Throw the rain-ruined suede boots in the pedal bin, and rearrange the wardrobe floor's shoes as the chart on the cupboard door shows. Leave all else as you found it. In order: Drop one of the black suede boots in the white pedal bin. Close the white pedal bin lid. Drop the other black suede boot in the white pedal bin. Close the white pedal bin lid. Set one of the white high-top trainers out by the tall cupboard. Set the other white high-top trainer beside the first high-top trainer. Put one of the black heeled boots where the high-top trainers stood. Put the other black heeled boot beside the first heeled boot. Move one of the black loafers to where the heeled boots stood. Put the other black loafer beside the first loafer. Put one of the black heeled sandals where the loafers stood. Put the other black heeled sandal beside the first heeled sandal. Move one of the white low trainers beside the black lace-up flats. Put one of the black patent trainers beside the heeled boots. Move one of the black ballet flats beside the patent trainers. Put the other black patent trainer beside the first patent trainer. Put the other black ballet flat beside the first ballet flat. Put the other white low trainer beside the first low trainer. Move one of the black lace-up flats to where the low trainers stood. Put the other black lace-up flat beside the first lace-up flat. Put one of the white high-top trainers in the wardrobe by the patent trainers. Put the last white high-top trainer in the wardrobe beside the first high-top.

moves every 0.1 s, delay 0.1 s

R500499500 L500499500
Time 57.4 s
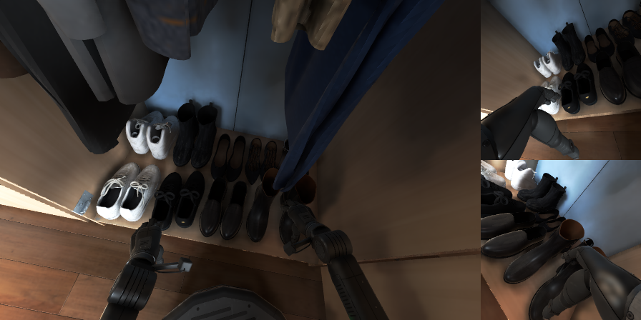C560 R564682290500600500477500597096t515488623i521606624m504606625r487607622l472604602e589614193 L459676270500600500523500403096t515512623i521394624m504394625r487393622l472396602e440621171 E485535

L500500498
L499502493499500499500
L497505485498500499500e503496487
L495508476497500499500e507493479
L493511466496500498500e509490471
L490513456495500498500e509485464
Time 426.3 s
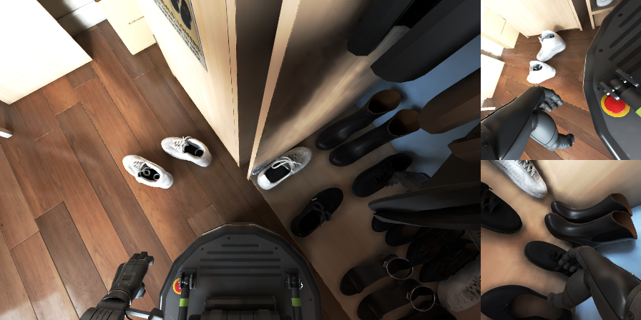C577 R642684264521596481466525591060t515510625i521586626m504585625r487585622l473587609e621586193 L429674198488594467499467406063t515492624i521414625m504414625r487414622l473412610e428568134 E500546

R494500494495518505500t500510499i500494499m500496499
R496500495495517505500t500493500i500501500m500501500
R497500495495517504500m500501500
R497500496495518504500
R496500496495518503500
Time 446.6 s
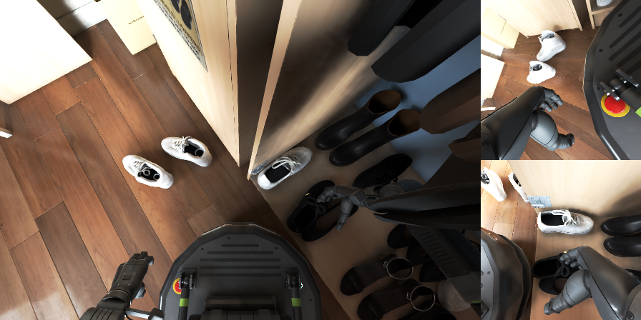C577 R572669247475575439476556579092t515493624i521600625m504600625r487600622l473597606e617590190 L429674198488594467499467406063t515492624i521414625m504414625r487414622l473412610e428568134 E500546

R499494503509484504500
R499494504510484504500
R499494504510485504500
R499496504510485504500
R499498504510486504500
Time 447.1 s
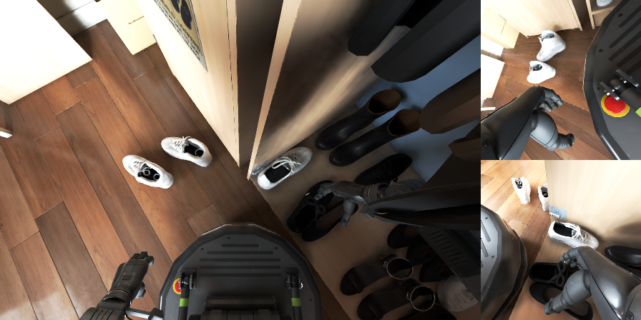C577 R572667250486584447448539576092t515493624i521600625m504600625r487600622l473597606e620587192 L429674198488594467499467406063t515492624i521414625m504414625r487414622l473412610e428568134 E500546

R499505504509488503500
R499512504507490502500
R499521504506492502500
R500526504504494501500
R499530502503496501500
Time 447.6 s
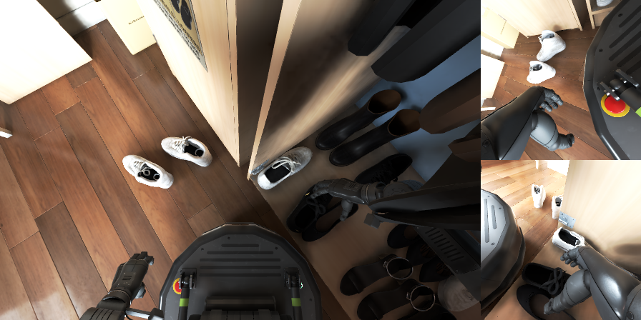C577 R572672252491590458431525568092t515493624i521600625m504600625r487600622l473597606e619589193 L429674198488594467499467406063t515492624i521414625m504414625r487414622l473412610e428568134 E500546

R499530503
R499529501501499500500
R499524501
R499514500
R500504500
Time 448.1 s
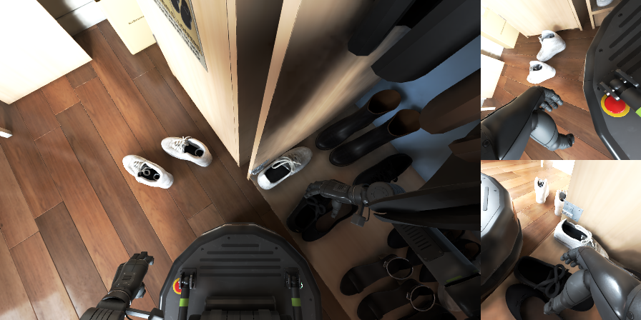C577 R571689253492591460428522566092t515493624i521600625m504600625r487600622l473597606e611598196 L429674198488594467499467406063t515492624i521414625m504414625r487414622l473412610e428568134 E500546

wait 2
R500499500
hold
R499503500t500499500i500501500m500501500r500502500l499504498
R497510501
R495517501
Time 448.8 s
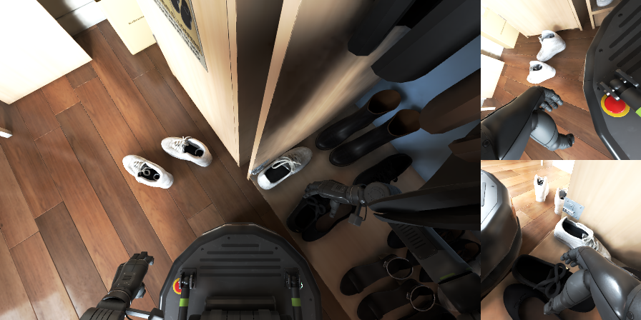C577 R571690254492592460428522566093t515493624i521601625m504600625r487601622l472598606e611598197 L429674198488594467499467406063t515492624i521414625m504414625r487414622l473412610e428568134 E500546

R495521501
R496523500l500502499
R496524498
R497521497
R497518497
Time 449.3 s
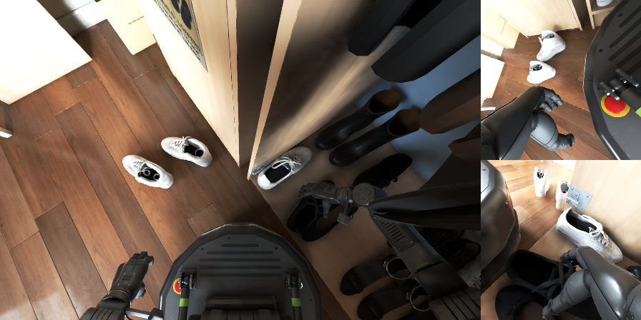C577 R569702253492591460428523566096t516487623i521601625m504601625r487602622l472600604e604604200 L429674199488594467499467406063t515492624i521414625m504414625r487414622l473412610e428568134 E500546

R498515497t498503501i500497500m500497500r500498500l500498501
Rt498504501i500495500m500495500r500496500l500496502
hold
R498503499i500496500m500495500r500496500l500496502
Ri500496500m500495500r500496500l500496502
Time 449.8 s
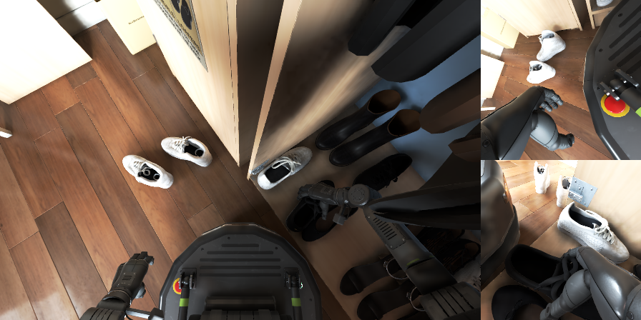C577 R569706253493591460428523566096t518483621i521596625m504596625r487598622l472597606e601606202 L429674198488594467499467406063t515492624i521414625m504414625r487414622l473412610e428568134 E500546

R499501499i500496500m500495500r500496500l500496502
Ri500496500m500495500r500496500l500496502
Ri500496500m500495500r500496500l501500500
Ri500496500m500495500r500496500l500501500
Ri500496500m500501500r500496500
Ri500496500m500501500r500496500
Ri501500500r500501500
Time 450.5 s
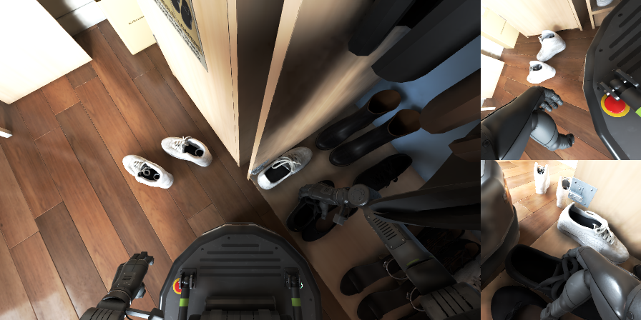C577 R569706253493592460428523566090t518484622i521588625m504590625r487591622l472593608e601606201 L429674198488594467499467406063t515492624i521414625m504414625r487414622l473412610e428568134 E500546

Rt498525505i500493500m500495500r500499500l500499501
Rt499542504i500485499m500491499r500497500l500498501
Rt499554501i499478498m500487498r500494500
Rt499547500i499476498m500486498r501493500l500494502
Rl500496501
Rt497536498r501493500
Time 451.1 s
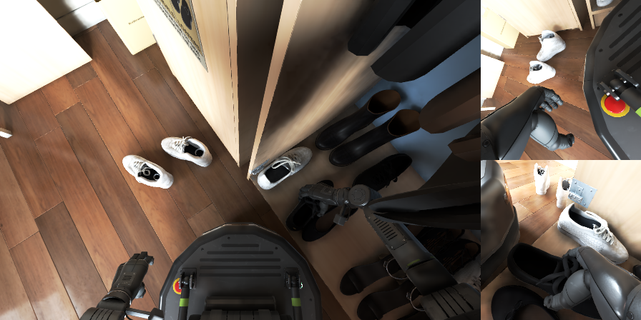C577 R569706253492592461428522566069t519504625i521587626m504589625r487591622l472592608e601606201 L429674199488594467499467406063t515492624i521414625m504414625r487414622l473412610e428568134 E500546

Rm501487498r501493500l501495501
Rl501494502
R500499500499500499500
R500495500
R501489501t496532498i500476497l501496501
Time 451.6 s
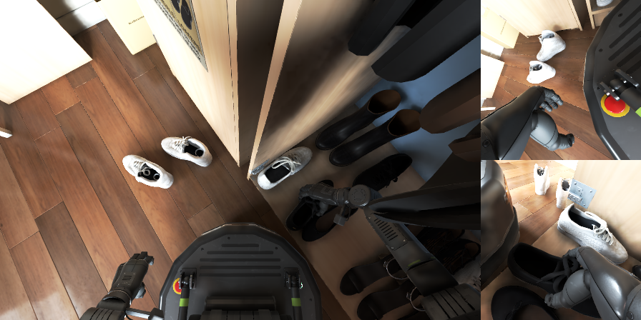C577 R569705253492592461428522566066t519507625i521587626m504589626r488590622l472591609e601606201 L429674198488594467499467406063t515492624i521414625m504414625r487414622l473412610e428568134 E500546

R501481502
R502472503
R502468503
R503466503
R502467502
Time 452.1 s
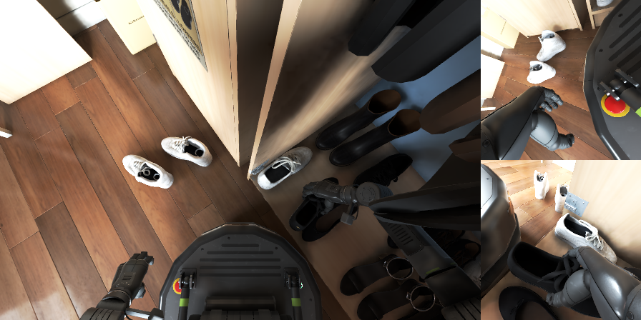C577 R569693254493592460428523566064t517509626i521588626m504589626r488590622l473591609e607601198 L429674198488594467499467406063t515492624i521414625m504414625r487414622l473412610e428568134 E500546

R501471501
R501477501
R500486501
hold
hold
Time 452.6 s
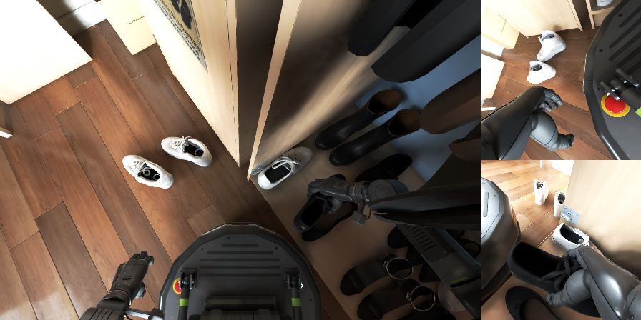C577 R570682255493592460428523566064t517509626i521588626m504589626r488590622l473591609e613595196 L429674198488594467499467406063t515492624i521414625m504414625r487414622l473412610e428568134 E500546

hold
R502498500498504499500
R504497500496507498500
R506496500494510498500
R507496500493512497500
R508496500492514496500
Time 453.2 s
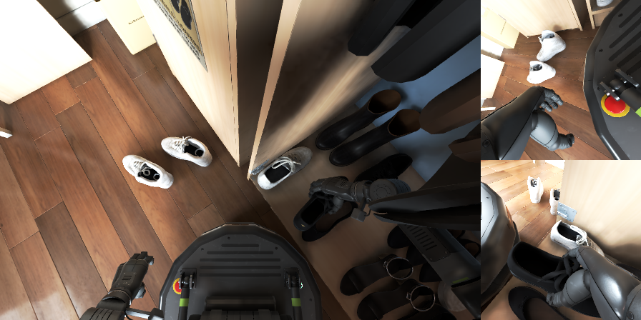C577 R571682255491589456435528571064t517509626i521588626m504589626r488590622l473591609e614595196 L429674198488594467499467406063t515492624i521414625m504414625r487414622l473412610e428568134 E500546

R508496500491515496500
R509496501491516496500
R509496501492516496500
R509495501492517496500
R509495501492517495500t499529497r499493500l500495501
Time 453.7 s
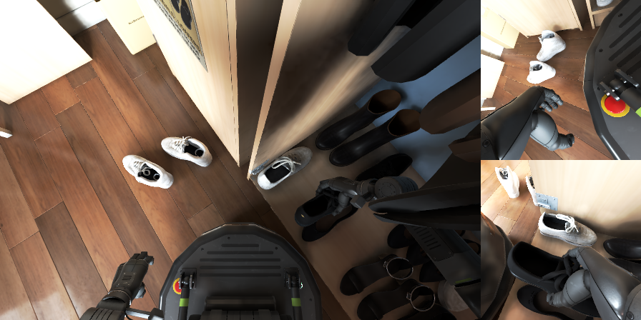C577 R576680255483582446459544580064t517510626i521588626m504589626r488590622l473591609e614594196 L429674198488594467499467406063t515492624i521414625m504414625r487414622l473412610e428568134 E500546

R509495502493516495500
R509496502493516495500
R510496502494517495500
R510496501494517495500t499527497i500475497m501486498l500494501
R511495501494517495500
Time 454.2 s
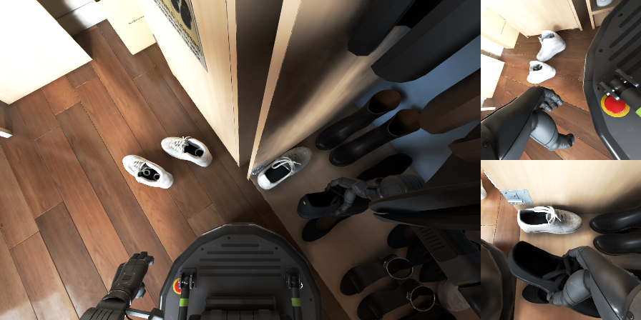C577 R580678255472577443489557582062t517512625i521588626m504589626r487590622l472590608e614594195 L429674198488594467499467406063t515492624i521414625m504414625r487414622l473412610e428568134 E500546

R511496501494517495500
R511496502494517495500e496503496
R511496502495517495500e496503496
R512496501495517494500
R512496501495517494500
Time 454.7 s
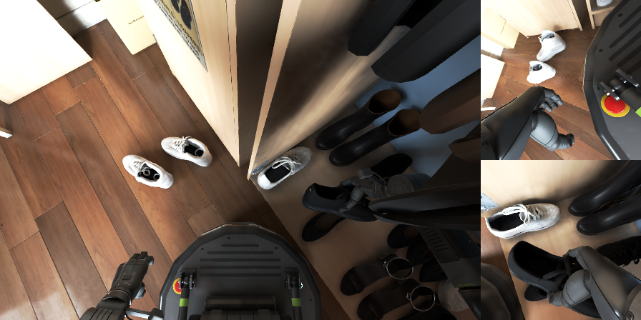C577 R586677256460574446520565574061t517512625i520588626m504589626r487590622l472589608e613595193 L429674198488594467499467406063t515492624i521414625m504414625r487414622l473412610e428568134 E500546

R512496501496517494500
R512495501496517494500
R512495501496517495500
R513496501497517495500
R514496500497517494500
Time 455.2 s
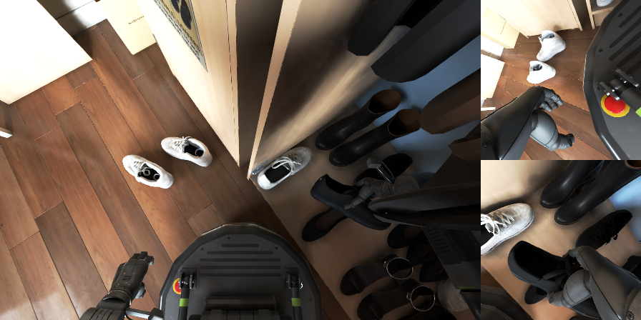C577 R592675257452574454548567557061t517512625i520588626m504589626r487590622l472589608e612595191 L429674198488594467499467406063t515492624i521414625m504414625r487414622l473412610e428568134 E500546

R514495500497517493500
R514495500497518493500
R514495500498518494500
R514495500498517494500
R514495499498517494500
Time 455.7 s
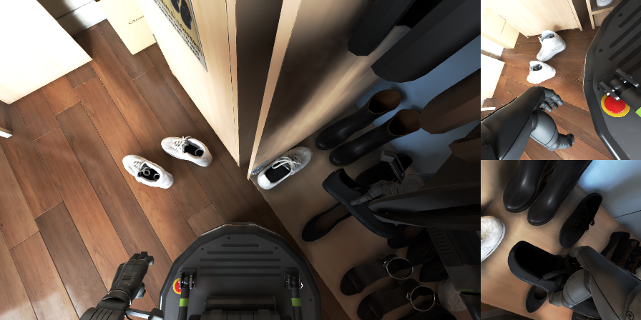C577 R599674258447578467570562535061t518512625i520588626m504589626r487590622l472589608e611596189 L429674198488594467499467406063t515492624i521414625m504414625r487414622l473412610e428568134 E500546

R514495499498517494500
R515494499499517493500
R515494498499517493500
R515494498499518493500
R515494498499517493500
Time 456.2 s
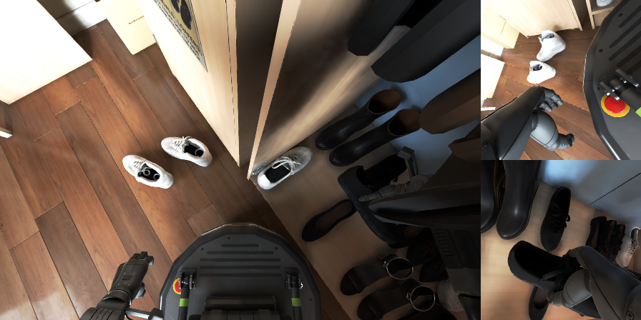C577 R608672258448584482584553508061t518512625i520588626m504589626r487590622l472589608e609597187 L429674198488594467499467406063t515492624i521414625m504414625r487414622l473412610e428568134 E500546

R516494497499517493500
R516494496500517493500t498527497i500475497r501493500l501495501
R516493496500517493500
R516492496500518493500
R516493496501517493500
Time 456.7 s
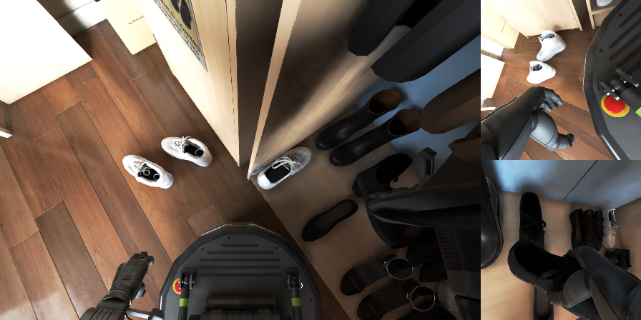C577 R616670257456590497588542480060t520512625i521587626m504587626r487588622l473587609e606599186 L429674198488594467499467406063t515492624i521414625m504414625r487414622l473412610e428568134 E500546

R515493495501517492500e497501498
R515492494501517492500
R516491494501517492500t495528497l500497501
R516491493501517493500
R515491494501517492500
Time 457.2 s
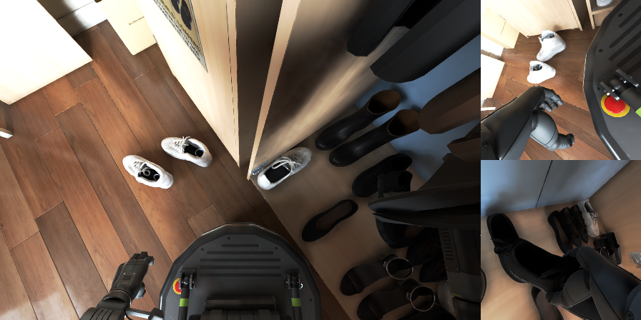C577 R626668255471595511582531452060t520511625i521587626m504587626r487587622l473586609e603600185 L429674199488594467499467406063t515492624i521414625m504414625r487414622l473412610e428568134 E500546

R515491493501517492500
R515490492502516492500t495528497l500498500
R515490492502516492500
R515490491502516491500
R515489491502517491500
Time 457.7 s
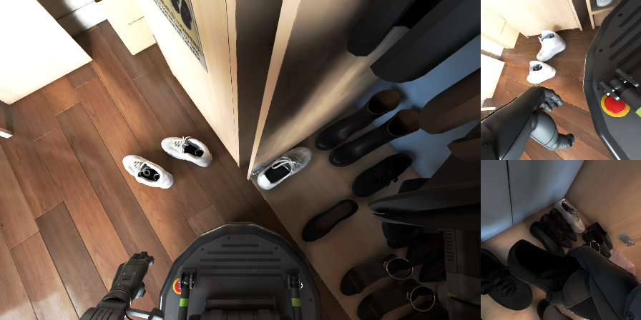C577 R635664251489597521568522430061t519511626i521587626m504587626r487587622l473587609e600602184 L429674199488594467499467406063t515492624i521414625m504414625r487414622l473412610e428568134 E500546

R514489490502517491500e497502499
R514489491502516491500
R514491491502514492500
R514494495503513492500
R515501501504508493500
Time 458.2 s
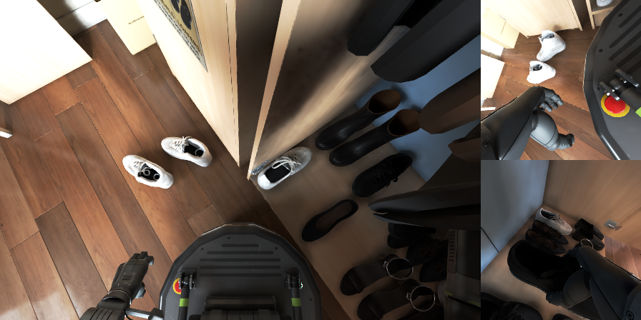C577 R644659246512596525547516413061t519511626i521587626m504587626r487587622l473587609e598604184 L429674198488594467499467406063t515492624i521414625m504414625r487414622l473412610e428568134 E500546

R516509509504502495500
R517519517504497498500t494528497m501489498l501497501
R518526524504492499500
R517533524503488499500e508500519
R516539521503487499500e507500519
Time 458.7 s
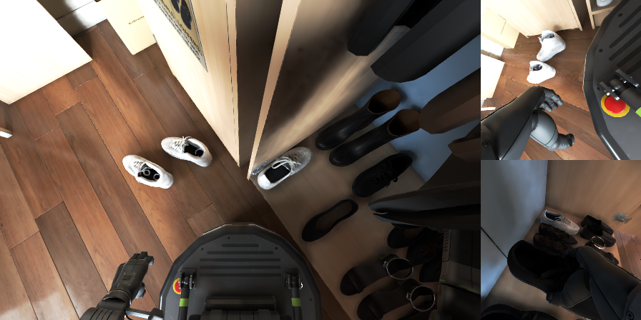C577 R653667253519593531546520414061t518511626i521586626m504587626r487587622l473587609e598606190 L429674198488594467499467406063t515492624i521414625m504414625r487414622l473412610e428568134 E500546

R513542515502488500500l500498500e503502519
R509542510502489500500e500504520
R506540505501492500500e498504520
R504537502500495500500l500497501e497505522
R501532501e496505522
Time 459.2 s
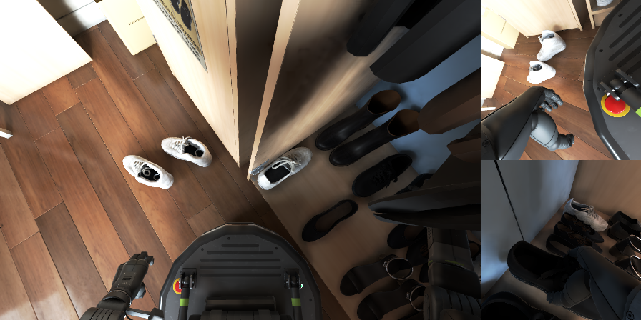C577 R659690261513592538563522425061t518511626i521586626m504587626r487587622l473587609e599607201 L429674199488594467499467406063t515492624i521414625m504414625r487414622l473412610e428568134 E500546

R499527500500499500500e496504521
R499520500
R498516500
R497512500
R496509499t497522498i500482499m501492499r500495500l500498500
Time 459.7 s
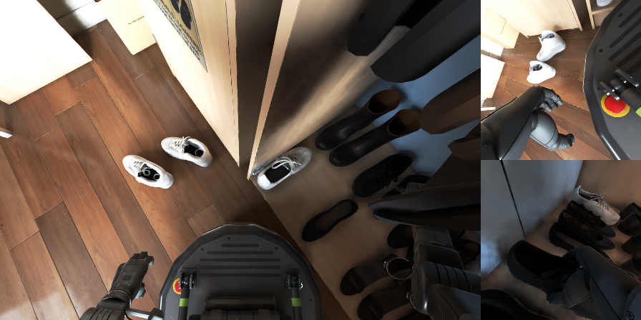C577 R659704261512592538564522427061t518511626i521586626m504587626r487587622l473587609e597609212 L429674198488594467499467406063t515492624i521414625m504414625r487414622l473412610e428568134 E500546

Rt499507500i500494500m500498500r500499500l500499500
R496506499t500499500i500501500m500501500r500501500l500501500
Ri500502500m500502500r500502500l500502500
Rt499500500i499502500m500502500r500502500l499503500
Rt500500501i499502500m500502500r500503500l499504499
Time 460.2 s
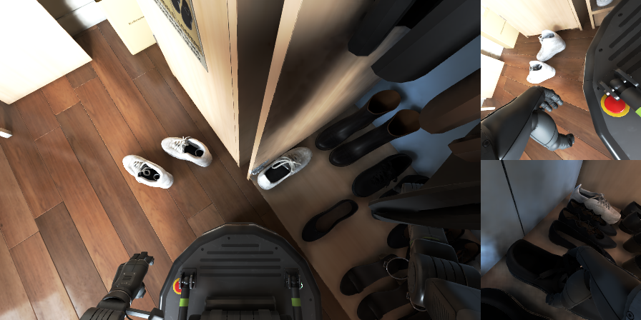C577 R659706261513592537565521427067t518507625i521589625m504588626r487589622l473589609e597609214 L429674198488594467499467406063t515492624i521414625m504414625r487414622l473412610e428568134 E500546

Rt500496501i499505500m500507500r500506500l500505498
Rt499491500i500508500m500511500r500508500l500507497
Rt498491499i500507500m500508500
Rt498494498i500504500m500503499
Rt499499500i500498501r500499499l499500500
